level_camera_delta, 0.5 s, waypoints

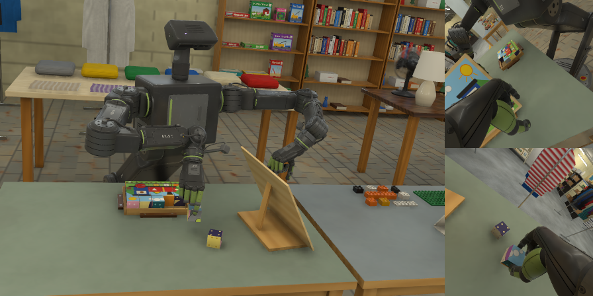R -14 659 1321, 0 100 -1, 12 -1 -99, 22, tips 15 20 124, 15 72 125, 6 44 69, -10 41 61, -22 40 55. L 277 637 1595, 0 100 0, 97 0 23, 34, tips 15 -13 125, 15 -80 125, 6 -43 74, -9 -41 65, -22 -39 60. Base. Camera 742, 4 33 94, 99 -11 0

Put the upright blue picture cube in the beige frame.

R487479520500434501485t500504499i500496499m500500500r500500500l500500500 L500500500500500500501t500500500i500500500m500500500l500500500
